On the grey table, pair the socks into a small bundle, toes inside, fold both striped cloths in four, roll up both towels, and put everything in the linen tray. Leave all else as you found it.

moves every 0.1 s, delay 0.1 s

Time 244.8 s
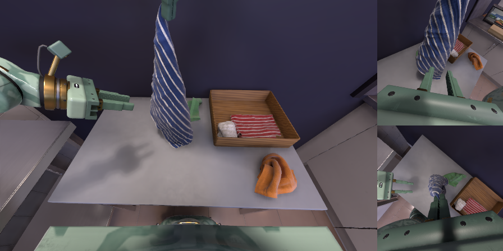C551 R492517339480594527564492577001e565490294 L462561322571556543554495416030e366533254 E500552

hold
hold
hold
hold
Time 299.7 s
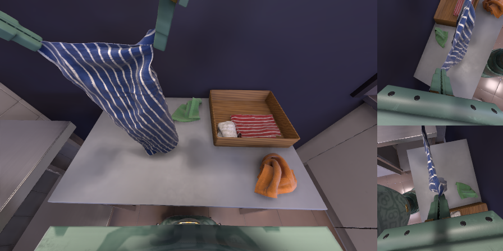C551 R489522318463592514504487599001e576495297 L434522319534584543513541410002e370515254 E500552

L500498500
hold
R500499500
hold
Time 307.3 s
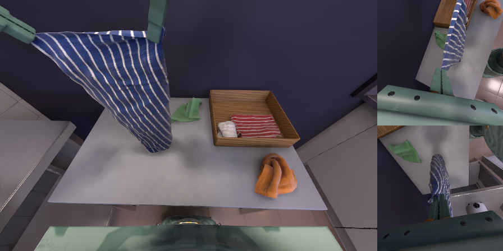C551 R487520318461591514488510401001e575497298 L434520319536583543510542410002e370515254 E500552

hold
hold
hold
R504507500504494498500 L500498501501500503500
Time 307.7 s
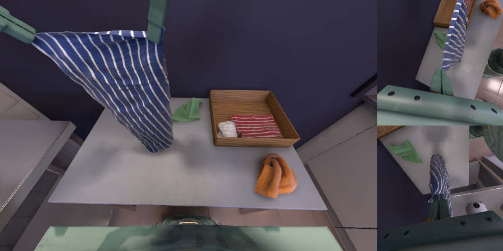C551 R487520318461591514488510401001e575497298 L434520319536583543510542410002e370515254 E500552

R504515501507488498500 L505498504501501504500
R505521503509485498500 L508498505500501504500
R504523504509484499500 L510497506500501504500
R503525503509484499500 L511497506501501504500
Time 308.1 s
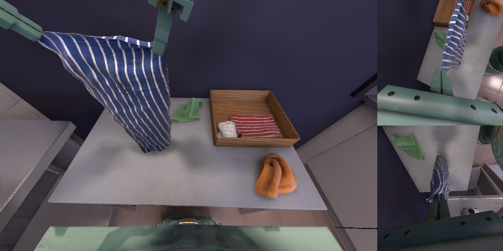C551 R488527319460590517505520402001e578500299 L437520321534584543507543410002e371513256 E500552

R503527502509484499500 L513497507501501503500
R502528502509483499500 L514497507501502503500
R502528503509483499500 L515497507501502503500
R502528503509484499500 L514497507501502503500
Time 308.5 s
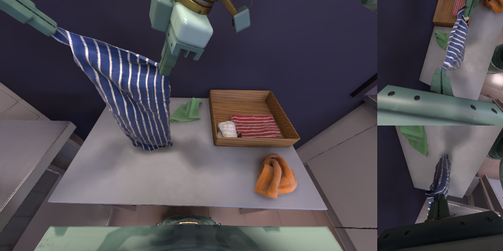C551 R489538320457588518528532410001e582507302 L442518324531585543503544410002e375508261 E500552

R501527502508484500500 L514497507500501503500
R501525502508484500500 L514498507500501503500
R501523503509484499500 L514498507501502503500
R501520503509484499500 L513499506501502503500
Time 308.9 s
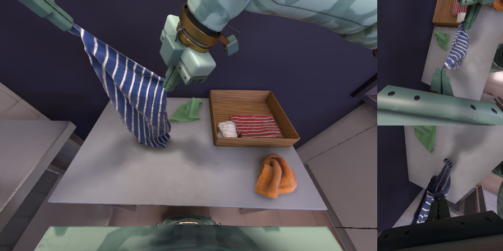C551 R489549322453586519548543423001e586514304 L448518327528586543499545410002e379503266 E500552

R500517502509484499500 L511499505501502503500
R499515502509485500500 L511499505501502504500
R498514502510486500500 L511499505501503504500e511490507
R495513503511486499500 L511499506501504505500
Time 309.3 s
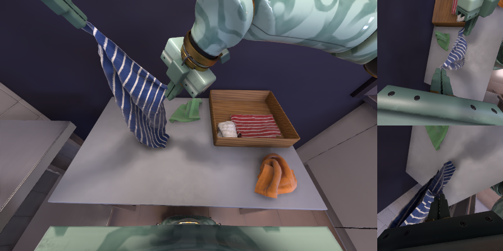C551 R489557323449584519564552443001e588520305 L453518330524587543494545411002e384500270 E500552

R493512503511486499500 L511499506501505505500
R491512503511486499500 L511499506501504504500
R489512502511486500500 L511500506501504504500
R488511502511486500500 L511499505501504505500
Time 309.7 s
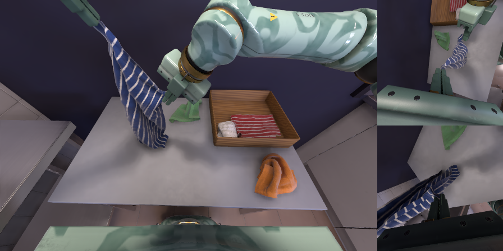C551 R486562325447582522574558466001e587523305 L458517332521588542486546412002e388497274 E500552

R488510502511486500500 L510499505501504505500
R488508503511486500500 L509499505501504505500
R489508502511486499500e494501502 L509500505501504505500
R490507502511486499500 L507500504501504505500
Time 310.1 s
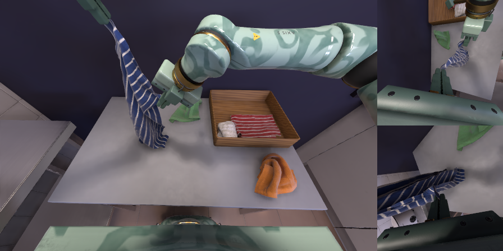C551 R481567326442578523579561491001e585526307 L462517335517589542477545414002e393494277 E500552

R492505501511486500500 L506499502501504505500
R494503500511486500500 L504499501501504504500
R496501500511487500513 L503499501501504504500
R498501500507492500500
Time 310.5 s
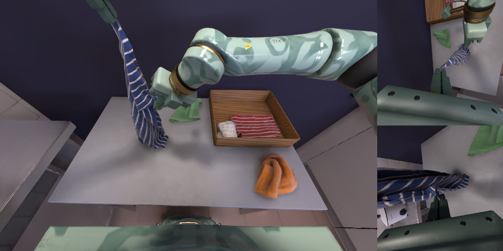C551 R477569327438575524579559518001e583526307 L464517336513590542469544416002e397493279 E500552

hold
hold
hold
hold
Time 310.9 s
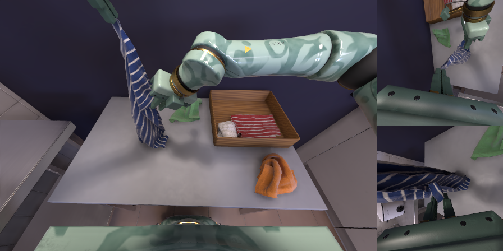C551 R477569327437574524578558524014e584527307 L464517336513590543468544416002e398492280 E500552

R500499499500500500515
hold
R500499499501499500500 L500500499500501501500
R501499499504496499500 L500500499500507504500
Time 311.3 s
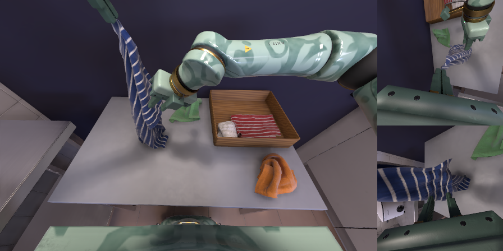C551 R477569327437574524578558524029e584527307 L464517336512590543468544416002e398492280 E500552

R503500499508493499500 L501500500500513507500
R505500498511492499500 L502499501501515508500
R506500496511491499500 L502499501501516508500
R508500495511491499500 L502499501501516508500
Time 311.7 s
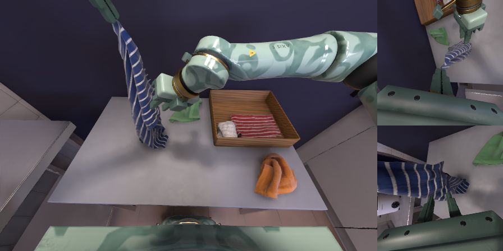C551 R478569326436572527576553538029e585526307 L465517337511590541449541424002e399493281 E500552

R510500494511491498500 L502500501501516508500
R511500493511491498500 L503500502502516508500
R512500493510491499500 L503499502502516508500
R513500493510491499500 L503499502501516508500
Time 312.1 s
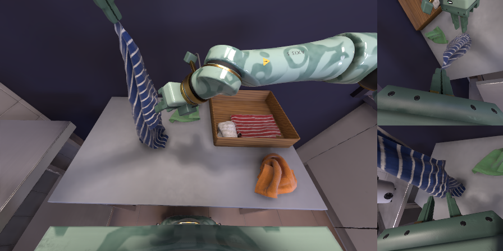C551 R483569324434569530571543556029e590526305 L466517337510591541428535440002e400495284 E500552

R514501493511492499500e517495492 L503500502501516509500
R514501492511492499500e515497492 L504500503501516508500
R514500491510491499500e518497491 L503499503501516508500
R514500492510491498500e518499491 L503500503501516508500
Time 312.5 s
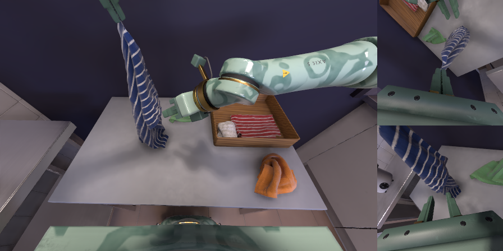C551 R488570321431565532563532570029e597525302 L467518339508591540412526459002e403496287 E500552

R514500493511491498500 L503499502502516508500
R513500492511491499500 L503499502502516508500
R513501492510491499500 L503500502501515508500
R512501494510491499500 L503500502501515508500
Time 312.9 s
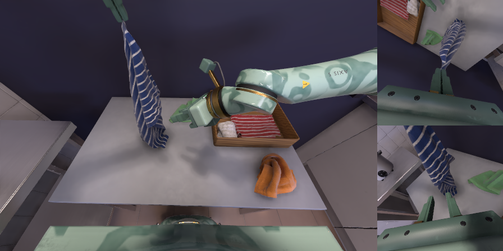C551 R494570318429562533554519582029e604525298 L468518340507591540403515482002e405498290 E500552

R511500495511492499500 L503499502501516508500
R509500495511492499500 L502499501501516509500
R507500495510492498500 L502500501501515508500
R504500497506495499500 L501500500501509505500
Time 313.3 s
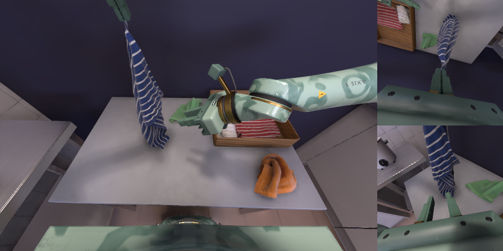C551 R499571316426558533543504590029e610526294 L469518341504592540400503504002e407499292 E500552

hold
R500500499500499500500 L499499499500501500500
hold
R500499500
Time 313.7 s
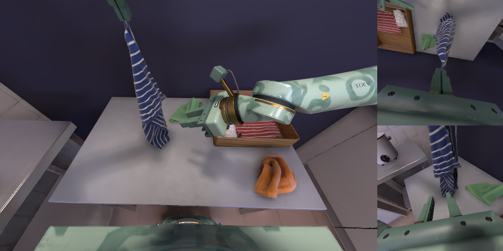C551 R499571315425557533540500592029e612526293 L469518341504592540401500510002e408499293 E500552

hold
hold
hold
hold
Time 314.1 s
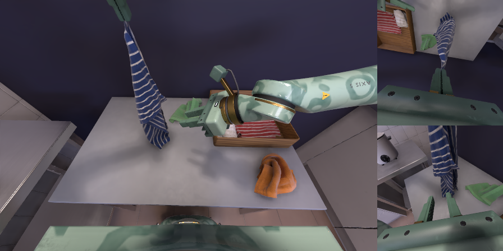C551 R499571316425557533540500592029e612526293 L469518341504592540401500510002e408499293 E500552

hold
hold
hold
hold
hold
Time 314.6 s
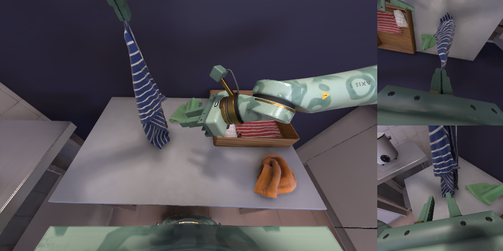C551 R499571316425557533540500592029e612526293 L469518341504592540401500510002e408499293 E500552

hold
hold
hold
hold
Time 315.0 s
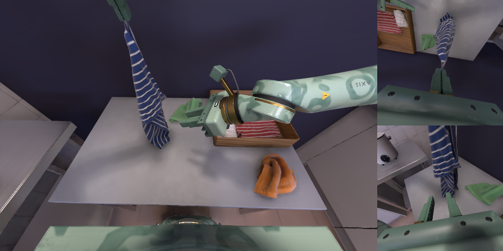C551 R499571316425557533540500592029e612526293 L469518341504592540401500510002e408499293 E500552

hold
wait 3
R500500501 L500499499501506503500
R500500502500498500500 L500499499501511505500
R499500503500497500500 L500499499500514506500
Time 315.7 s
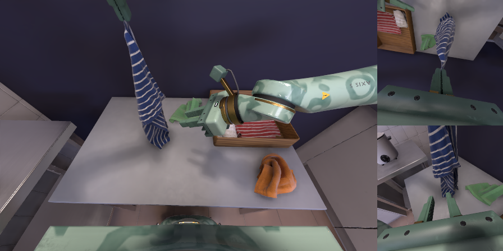C551 R499571316425557533540500592029e612526293 L469518341504591540401499513002e408500293 E500552

R499500503e500494500 L500499499500514506500
R499500503500498501500 L500499499501514506500
R499500504500497500500 L500499498501514506500
R499499504501497500500 L501498498500514506500
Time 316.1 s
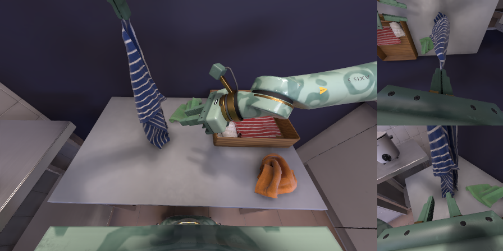C551 R499570317424557530537501593029e611524292 L469517341504591540406490533002e408501294 E500552

R499500504500497500500 L501498498500514506500
R499500504 L500499498501514506500
R499500505500498500500 L500499498501514506500
R499501505500497500500 L500498498501514506500
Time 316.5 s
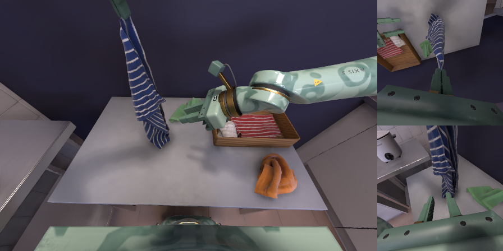C551 R498570319422557527533500594029e611522293 L470517340504591540416482551002e408502295 E500552

R499500505500497500500 L500498498500514506500
R499500505500498501500 L500498498500514506500
R499501505500498501500 L500498498501513506500e500498499
R499500505501497500500 L500498498501513506500
